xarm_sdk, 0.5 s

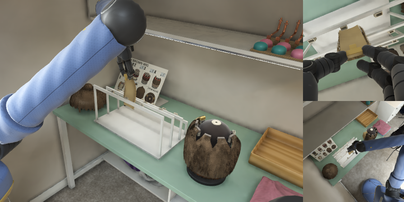R 643 -557 388, 24 -9 -97, 81 57 14, 20, tips 0 -22 176, 15 24 178, -15 17 176. Base. Camera -482 -799 850, 88 9 -47, 12 -99 5
arm.set_servo_cartesian([643.2, -557.1, 388.3, 171.6, 12.1, 123.3])
arm.set_gripper_position(111)
arm.move_thumb(0.0, -21.7, 175.6)
arm.move_index(15.2, 24.0, 177.8)
arm.move_middle(-15.2, 17.2, 176.0)
base.move(0.0, 0.0, 0.0)

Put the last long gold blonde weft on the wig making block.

arm.set_servo_cartesian([591.2, -694.2, 447.9, 170.0, 11.8, 113.9])
arm.set_gripper_position(28)
arm.move_thumb(0.0, -17.2, 173.8)
arm.move_index(15.2, 17.3, 175.4)
arm.move_middle(-15.2, 17.2, 175.8)
